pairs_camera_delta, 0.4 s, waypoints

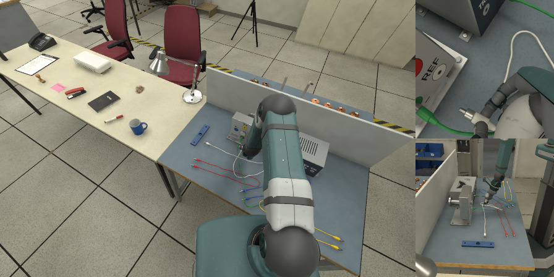R 194 67 1107, -44 -18 88, 64 62 45, 1, tips 18 34 106, 19 55 108, 7 46 63. Base. Camera 1010, 0 -59 -81

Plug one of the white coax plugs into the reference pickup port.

position x=+36 y=-7 z=+24 rotation rx=-2.3 ry=+3.5 rz=+9.6 grip=-1 thumb thumb_x=+1 thumb_y=+14 thumb_z=-8 index index_x=+4 index_y=-18 index_z=-13 middle middle_x=+0 middle_y=+0 middle_z=+0 | base forward=+0 left=+0 turn_left=+0.0
